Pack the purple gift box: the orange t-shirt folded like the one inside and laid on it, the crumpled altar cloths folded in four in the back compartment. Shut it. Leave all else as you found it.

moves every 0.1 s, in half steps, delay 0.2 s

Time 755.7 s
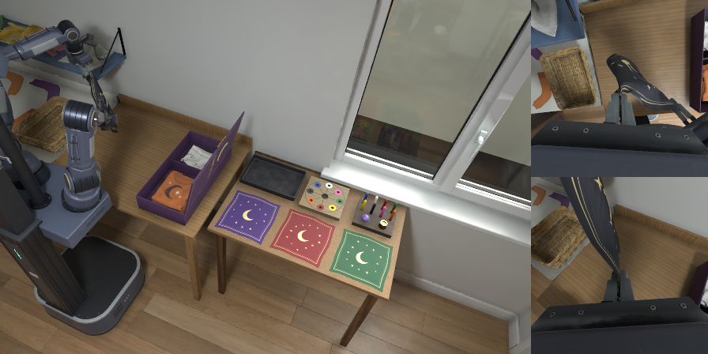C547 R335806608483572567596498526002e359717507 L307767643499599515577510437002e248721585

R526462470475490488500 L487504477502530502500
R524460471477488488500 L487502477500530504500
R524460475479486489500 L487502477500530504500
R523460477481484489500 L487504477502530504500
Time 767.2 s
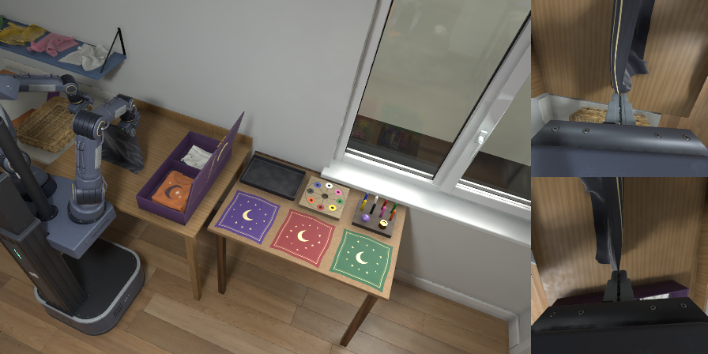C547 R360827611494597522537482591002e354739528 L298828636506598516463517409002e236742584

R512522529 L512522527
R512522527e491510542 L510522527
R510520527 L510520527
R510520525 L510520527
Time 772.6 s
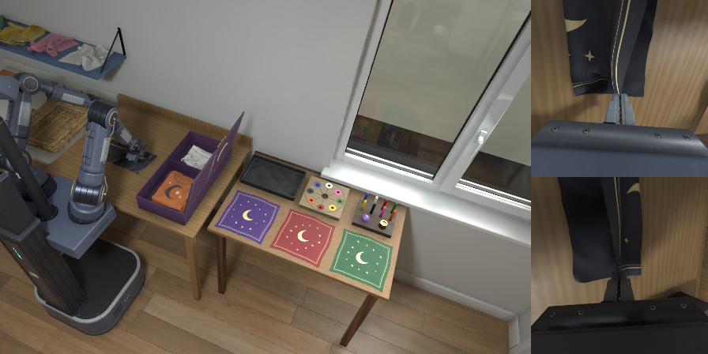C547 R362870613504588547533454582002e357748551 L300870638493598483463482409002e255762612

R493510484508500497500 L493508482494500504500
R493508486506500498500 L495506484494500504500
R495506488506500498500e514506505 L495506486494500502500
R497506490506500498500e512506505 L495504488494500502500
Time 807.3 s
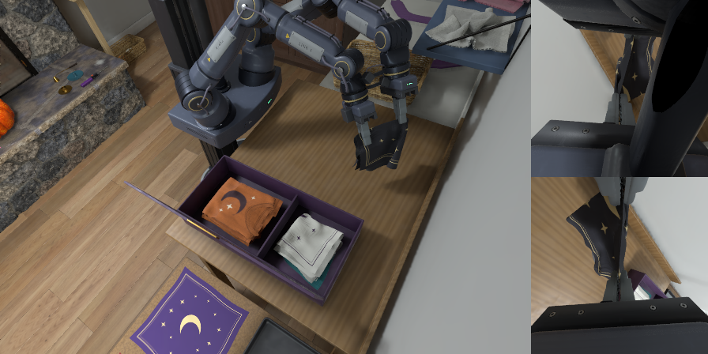C555 R558682397529584455526448419003e481613469 L581672408520585452474552581002e538629507

R527486462486476498500 L516490484486476498500
R527486462486476498500 L516492482486476500500
R525488462486478498500 L514494482488478500500
R525486464486478498500 L512492482488478500500
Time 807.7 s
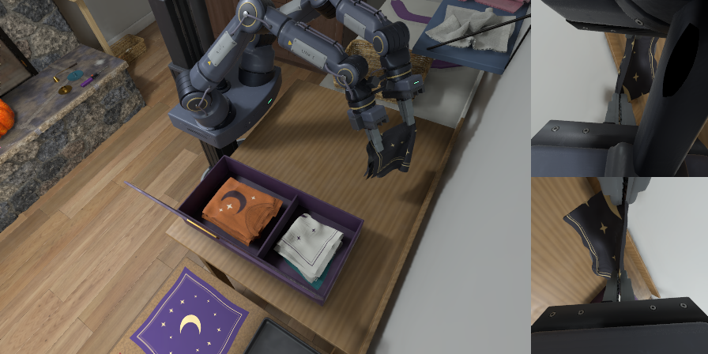C555 R564679388537580452539440430003e482615463 L585670403530580448461560570002e536628506

R524486467488478498500 L512492484488478498500
R524486469488480500500 L512492484488480498500
R522488471490482499500 L510494485488482500500
R521490473490482499500 L508494487490482499500
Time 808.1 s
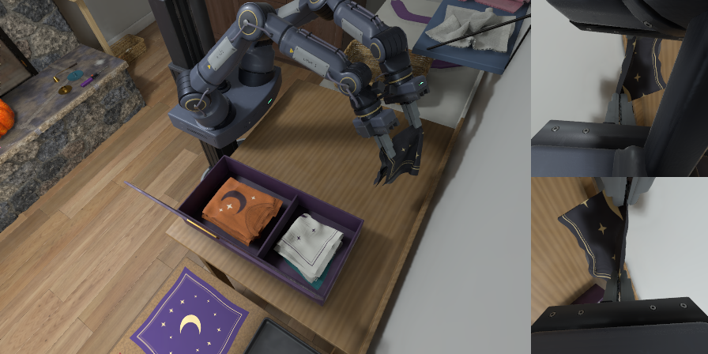C555 R569677381545575451549434443003e482616456 L589669400539575446451566557002e534629503

R519488475490484499500 L508494487490484499500
R519488477490484499500 L506494487492484499500
R518490481492486499500 L507496489492486499500
R514492482494488499500 L505494491492488499500
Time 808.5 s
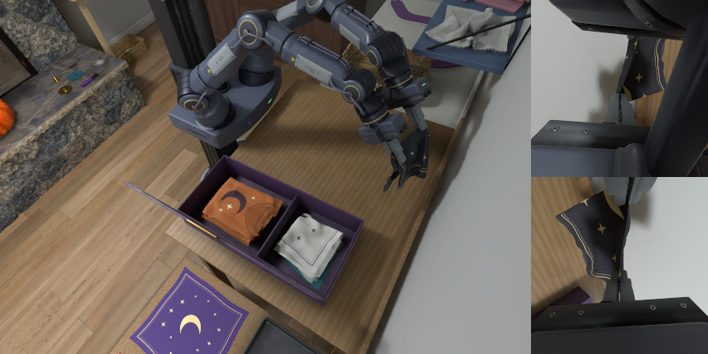C555 R574675375551571452555430454003e483617449 L591668396546571446445570545002e532629499

R507494491496492499500 L501496496
L500498500
hold
hold
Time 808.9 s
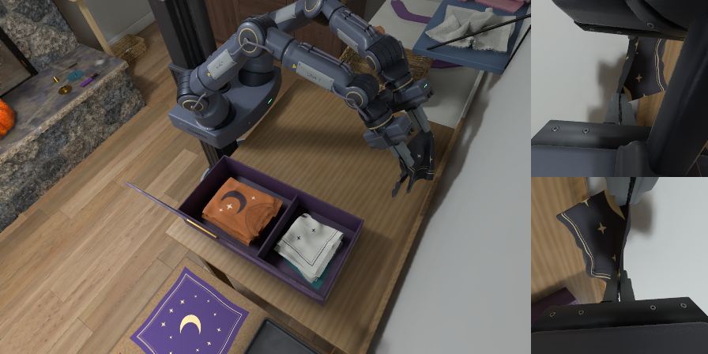C555 R577674372555569453558428461003e482618445 L592668394549569446442572539002e531630498

hold
hold
hold
hold
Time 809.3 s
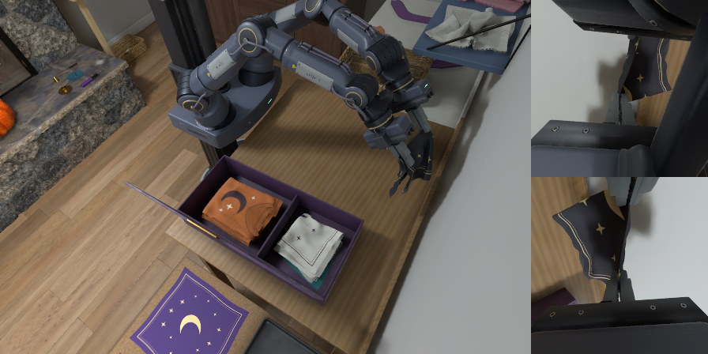C555 R577674372555569453558428461003e482618445 L592668394549569446442572539002e531630498

hold
hold
hold
hold
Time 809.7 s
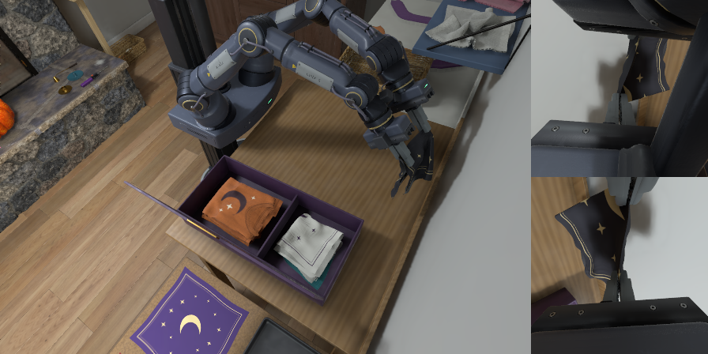C555 R577674372555569453558428461003e482618445 L592668394549569446442572539002e531630498

hold
hold
hold
hold
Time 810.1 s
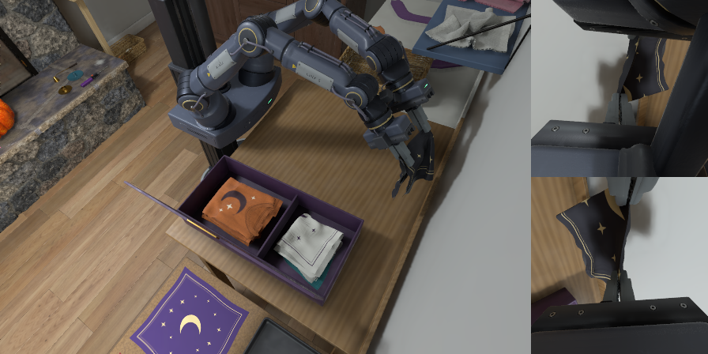C555 R577674372555569453558428461003e482618445 L592668394549569446442572539002e531630498

hold
hold
hold
hold
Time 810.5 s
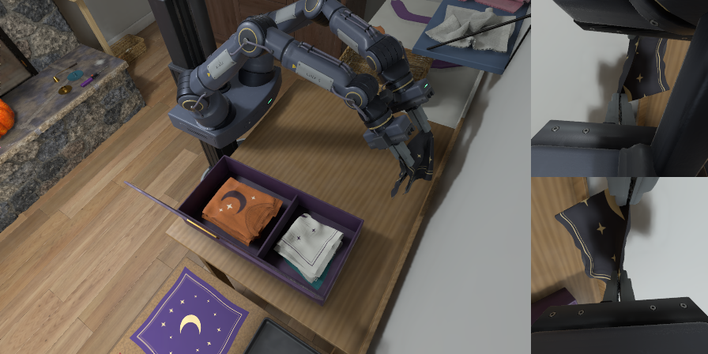C555 R577674372555569453558428461003e482618445 L592668394549569446442572539002e531630498

B499495500
B498486500
R496498499 B496474501
B495462501
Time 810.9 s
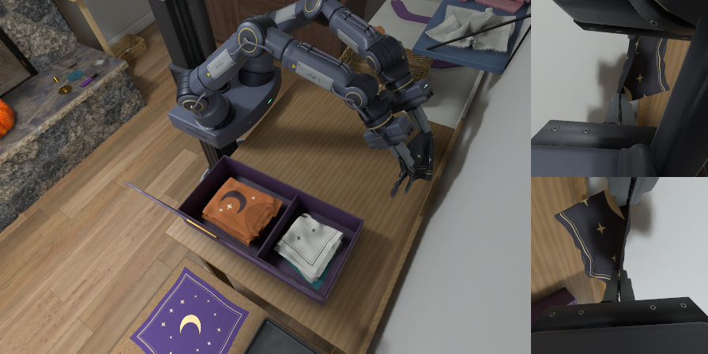C555 R576674371555569453558428461003e481618444 L591668393549569446442572539002e530630496

B493452502
B492444502
B491438502
B491435501
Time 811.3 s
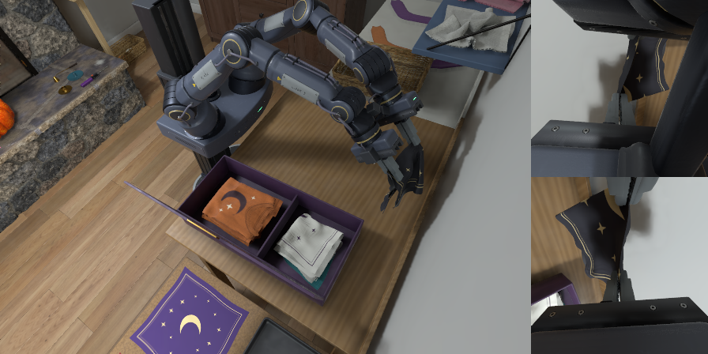C555 R563674357555569453558428462003e468618430 L578668379549569447442572538002e517630482

B491433502
B491434502
B491437502
B492443501
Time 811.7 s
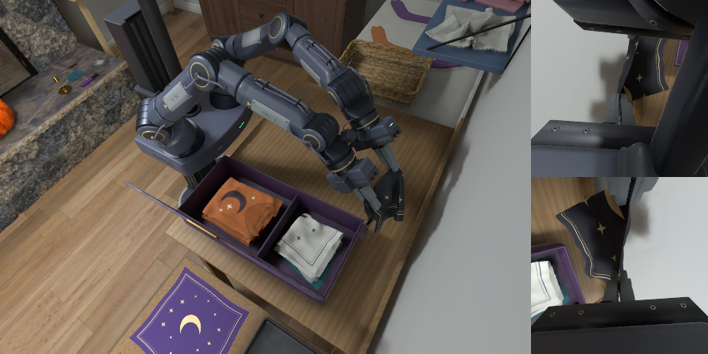C555 R545674336555569454558428462003e450618409 L560668359550569447442572538002e498630462

B493451501
B494460501
B495471501
B497483501
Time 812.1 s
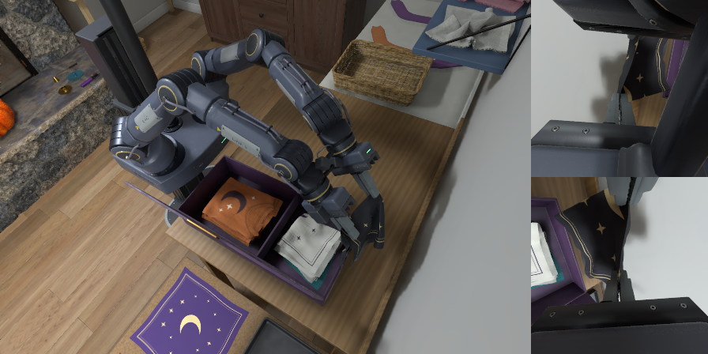C555 R531674321556569454558428462003e436618393 L546668344550569447442572538002e484630446

hold
hold
hold
hold
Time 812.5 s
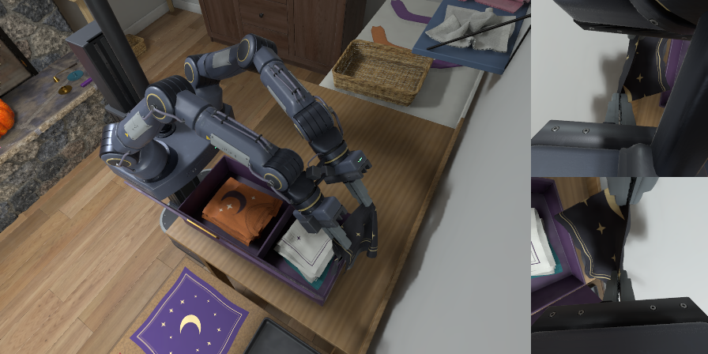C555 R529674318556569454558428462003e433618391 L544668341550569447442572538002e481630444

hold
hold
hold
hold
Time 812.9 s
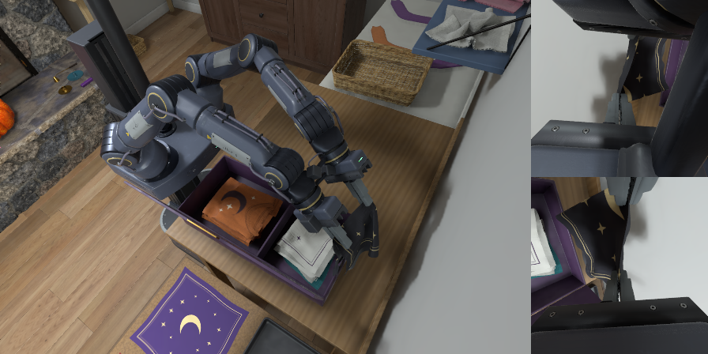C555 R529674318556569454558428462003e433618391 L543668341550569447442572538002e481630444

hold
hold
hold
hold
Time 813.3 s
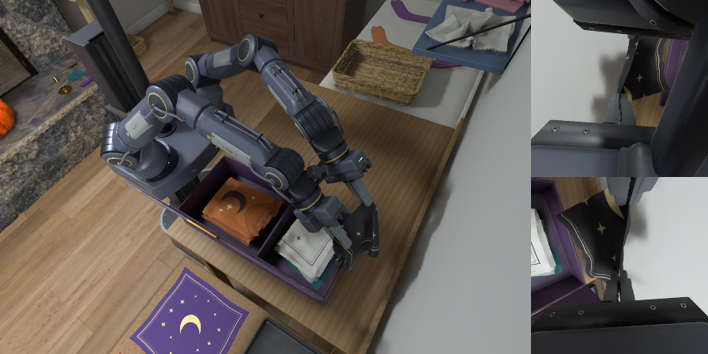C555 R529674318556569454558428462003e433618391 L543668341550569447442572538002e481630444

hold
hold
hold
hold
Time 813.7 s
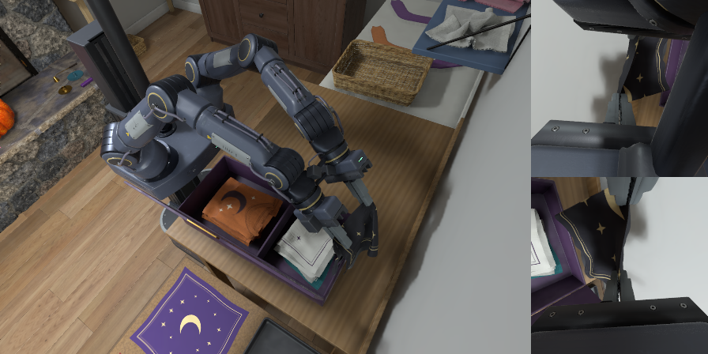C555 R529674318556569454558428462003e433618391 L543668341550569447442572538002e481630444

hold
hold
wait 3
R503498496498500498500 L504500497498500498500
R509500491496502497500 L509500491496502497500
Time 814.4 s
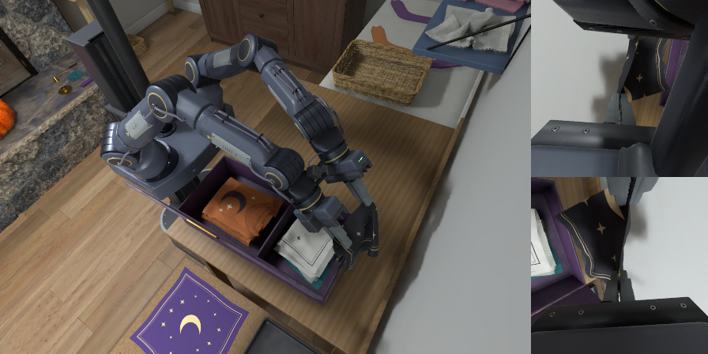C555 R529674318556569454558428462003e433618391 L543668341550569447442572538002e481630444

R513504488496502497500 L513502488496502497500
R513504488495502495500 L512504486495502495500
R512506486493504495500 L512506486493504495500
R514506486493504493500 L514508486493504493500
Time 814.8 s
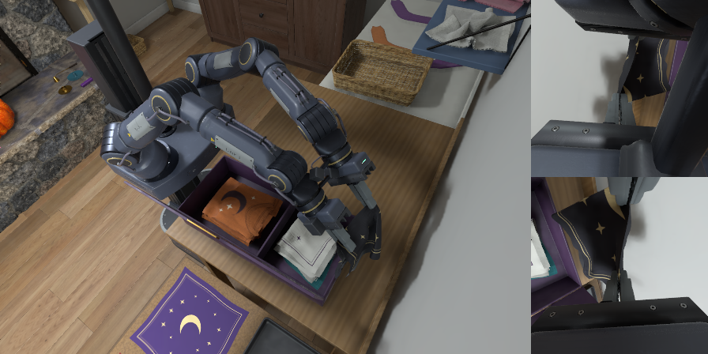C555 R531675316557567451556426463003e435621390 L546669338551566445444574537002e481633442

R515508488493504493500 L515510488493504493500
R513512488491504493500 L512512486491504493500
R511514490491502493500 L511512490491502493500
R509518495493502495500 L509518493493502495500
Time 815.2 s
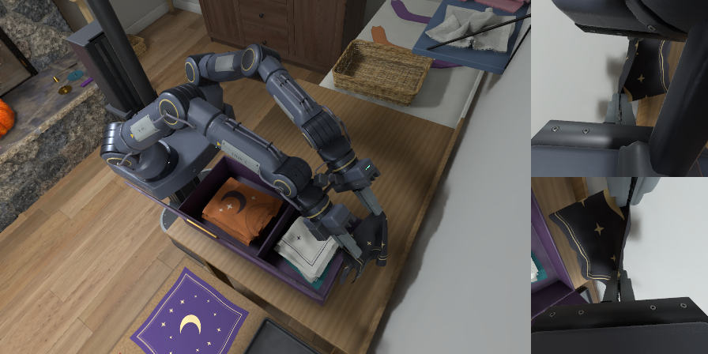C555 R535677313558561446551421466003e438625390 L549671335552560440448579534002e483636441

R507522493495502495500 L509522495495502495500
R507524495497500494500 L508526497497500494500
R504524497497500494500 L504526499497500494500
R500524500 L498524500497500496500
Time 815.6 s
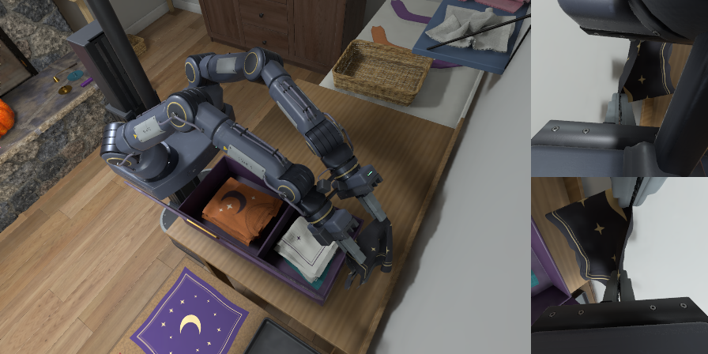C555 R537682311560557444548418468003e441629391 L552676334554556437452582532002e484639440

R498524502 L498522502
R496522503 L494522503
R494520503 L495522505500500502500
R494518503500500502500 L493518505
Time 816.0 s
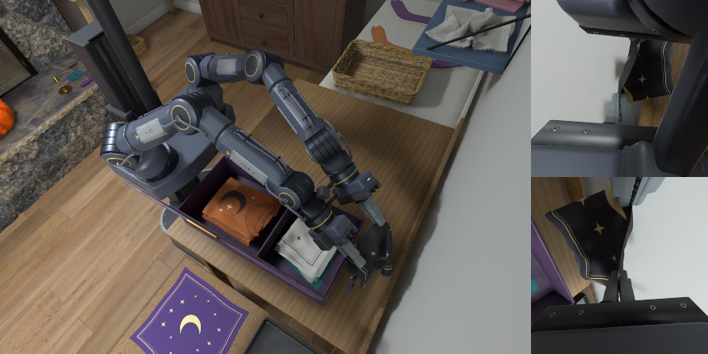C555 R537687311560556443547417469003e442631391 L552681333555555437453583531002e484639440

R495516505 L493516505
R495514505 L493514505502500500500
L495506505
hold
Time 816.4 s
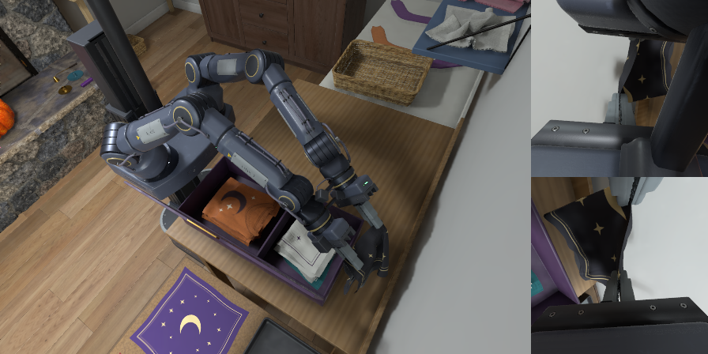C555 R536691311560556443547418468003e443632391 L551685334554556437452582532002e485639441

L496498503
hold
hold
hold
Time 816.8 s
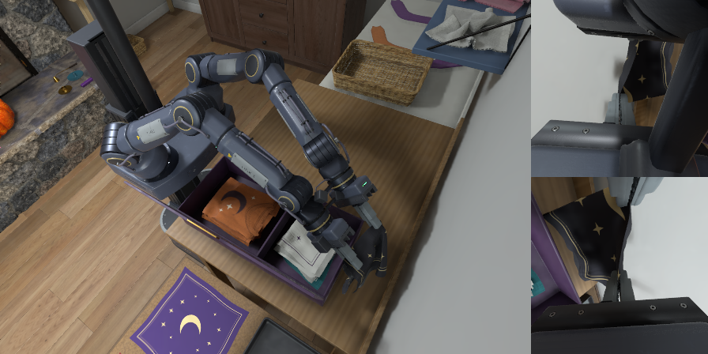C555 R536691312560556443548418468003e443632391 L551686334554556437452582532002e484639441

hold
hold
hold
hold
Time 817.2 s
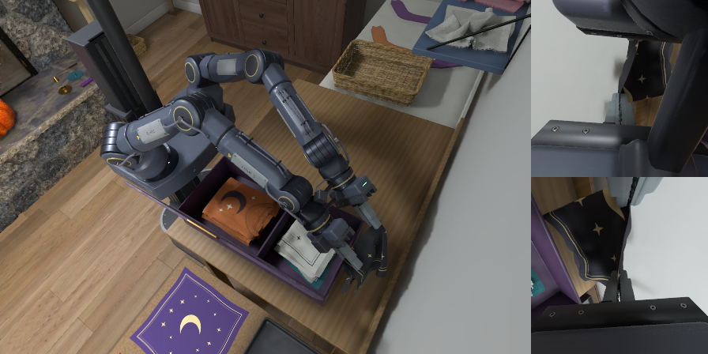C555 R536691312560556443548418468003e443632391 L551685334554556437452582532002e484639441

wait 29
R494506503502500502500 L493504505500500502500
R491512505505500505500 L487512508503500506500
R487518508505500507500 L483518510505500507500
R487518510505498507500 L482520513505500507500
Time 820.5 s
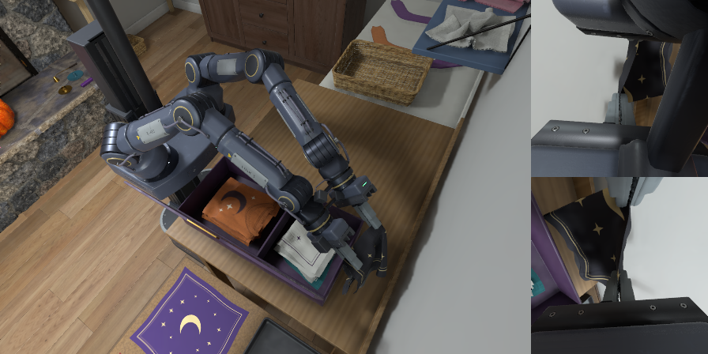C555 R536692312559558444548419467003e443632391 L550686335553557437451581532002e485639441

R485520510505498509500 L478522515505498509500
R481520511505500509500 L476524517506498511500
R480522513508500511500 L472526518508500511500
R478520515508500511500 L472526520508500511500
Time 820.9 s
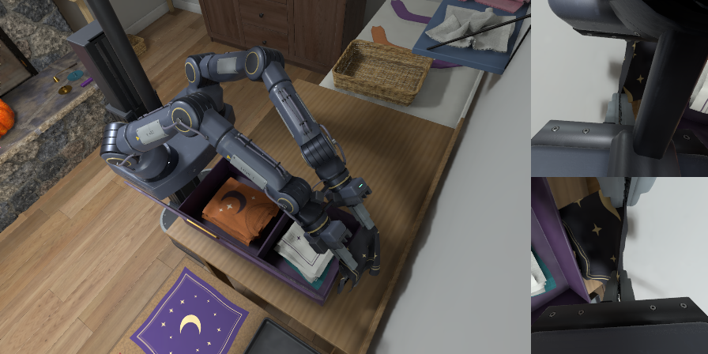C555 R533696313556564447554423465003e442631390 L546691337550562440446577535002e485637442

R474518516508500511500 L468524520508500511500
R472518518508500511500 L468522520508500511500
R472516520508500513500 L467522523508500511500
R472518520508500513500 L467524523508500511500
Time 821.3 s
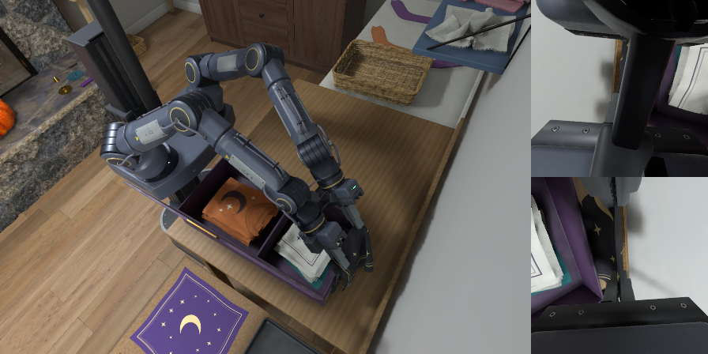C555 R528701316551570450559430461003e441629390 L540697341545569444440570539002e485635444

R472516518508500511500e499496506 L467522523506500511500
R472514518507500509500 L468522520506500511500
R474512518505500509500 L470522520505500509500
R474512516505500509500 L470522518507500509500
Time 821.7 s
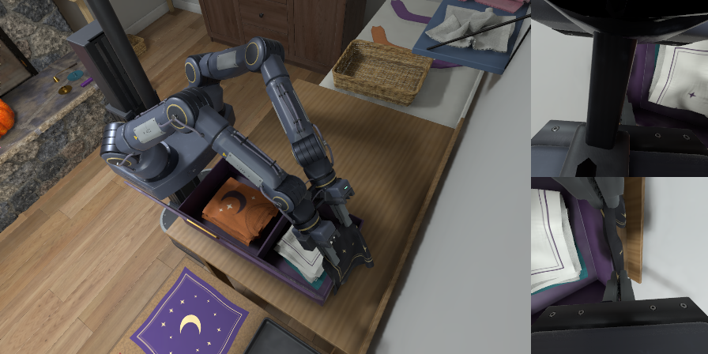C555 R523705320544577454565437457003e440627391 L534702345539575447435563542002e485633447

R476512515505500507500 L474518518507500507500
R478510515505500507500 L476516515505500507500
R482508513503500508500 L480514513503500506500e509506507
R483506510503500506500 L482512513503500506500
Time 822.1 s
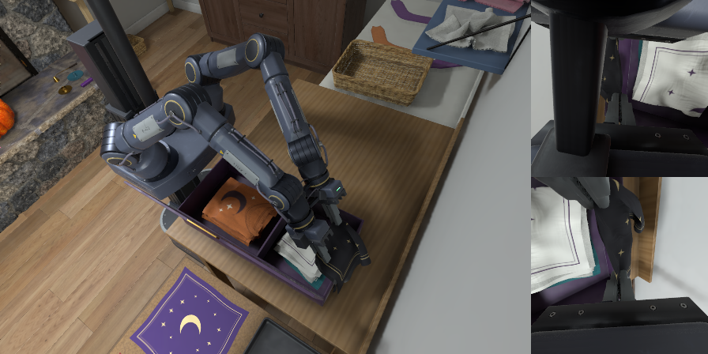C555 R518708323540581457568443455003e439625392 L529706349535580451432557545002e486631448

L489506508
hold
R498498502
hold
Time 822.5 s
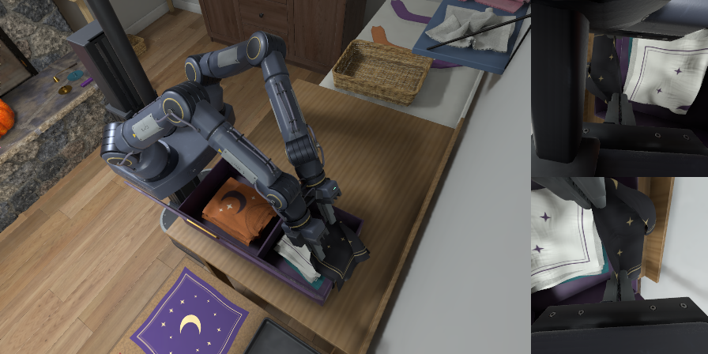C555 R516709325537583459570446454003e439625393 L526708350532582452430555546002e486632449

hold
hold
R494500503 L495502505
R491502505502500502500 L491504507502500502500
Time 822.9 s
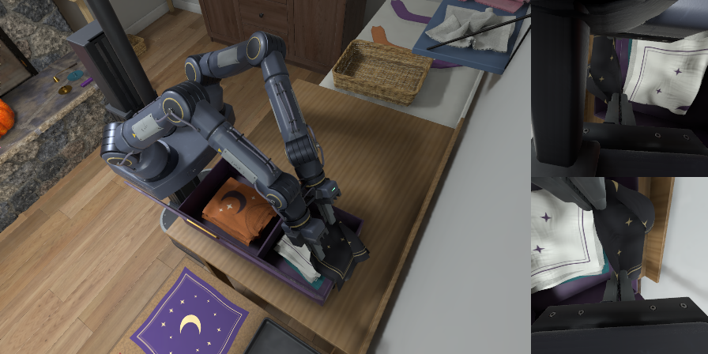C555 R516709325537583459570446454003e439625393 L526708350532582452430555546002e486632449

R489504508 L489504508
R489506508503500504500 L489504508503500504500
R489506508 L489506508
R489504508 L491506507
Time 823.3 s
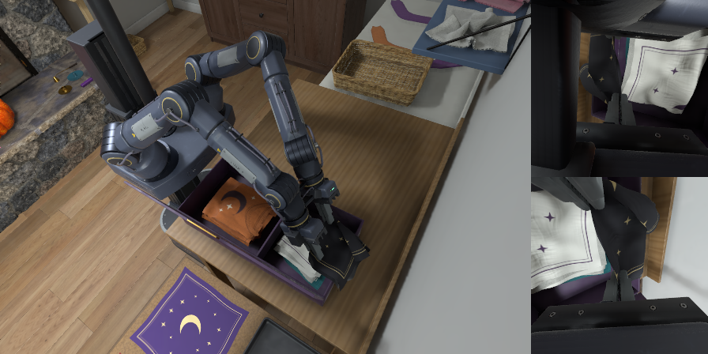C555 R514710326536584460571447453003e438624393 L524709351531582453429553546002e486631449

R489502508500500502500 L491504507500500502500
R489502508503500504500 L489504508
R489504508 L489506508503500504500
R489506508502500502500 L489506508
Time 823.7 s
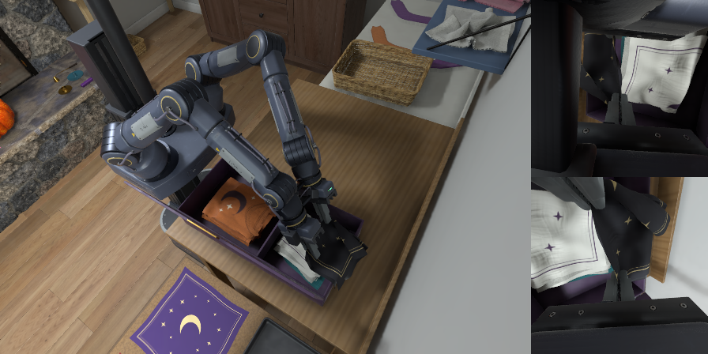C555 R512711327535585460571449453003e438623393 L523711353530583453428552547002e486631450

R489504508500500502500 L491504507502500502500
R489502508501500504500 L489504508502502502500
R489502508 L489504508
R489504508502500502500 L489504508500500502500
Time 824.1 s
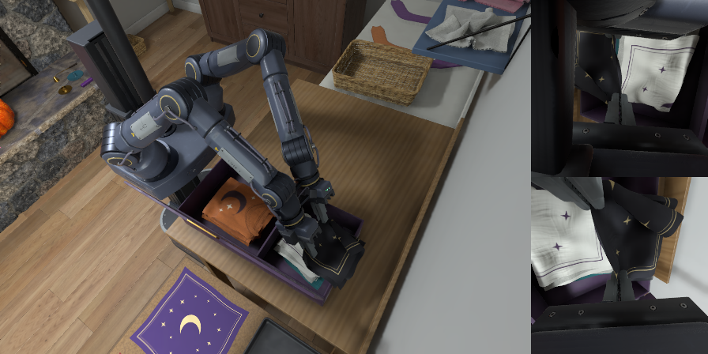C555 R510712328533586461572450452003e437622394 L521712354528585455428550548002e486630450

R489504508502500502500 L489504508502500502500
R489504506502500502500 L489504508503500504500
R489504508 L489504506
R489504508500500502500 L489504508
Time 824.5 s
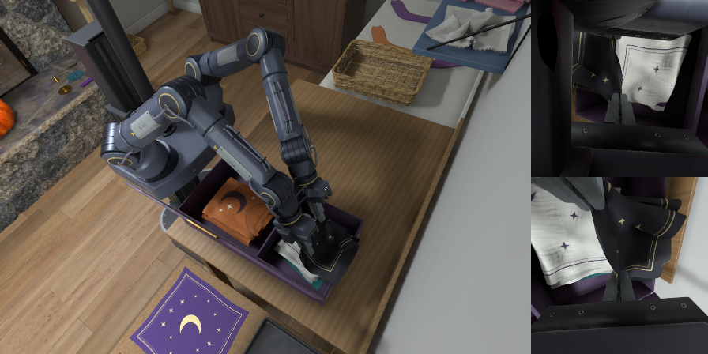C555 R509714330532587462573452451003e437622394 L519713355527586456427548549002e487630451

R489504508500500502500 L489504508
R489504506 L489504508500500502500
R489504508502500502500 L489504506502500502500
R489504508 L489504508502500502500
